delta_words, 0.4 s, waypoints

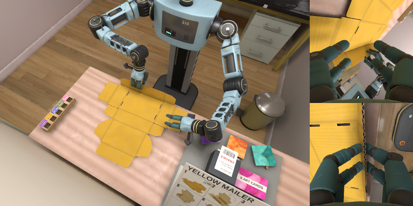R -92 855 570, -9 98 -19, 45 21 87, 0, tips 18 -4 130, 19 8 131, -19 11 128, -19 -2 129. L 84 811 344, -68 57 46, -71 -67 -23, 40, tips 18 28 131, 19 -28 131, -19 -27 131, -19 27 131. Base. Camera 911, 0 88 48, 100 0 0

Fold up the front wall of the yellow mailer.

R right 20 up 69 away 36 tipaway 6 cw 1 tipright 3t500523486i500461469m500472481r500527480 L right 0 tipaway 0 open 1t500500499i500500500m500500500r500500500 B500500500
